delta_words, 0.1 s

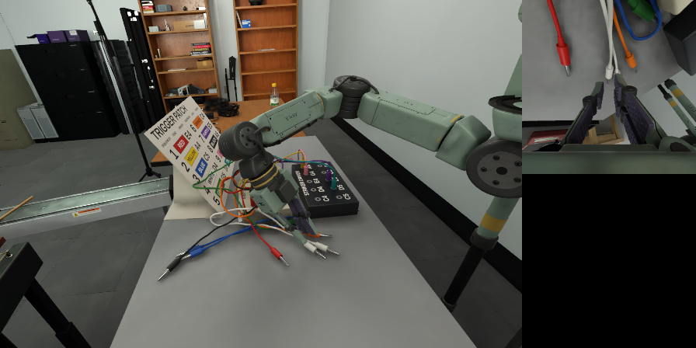R 72 387 413, 50 85 -15, 66 -27 70, 17. Base. Camera 447, -3 49 87, 100 6 0

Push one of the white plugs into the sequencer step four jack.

R down 2 tipaway 0 B500500500
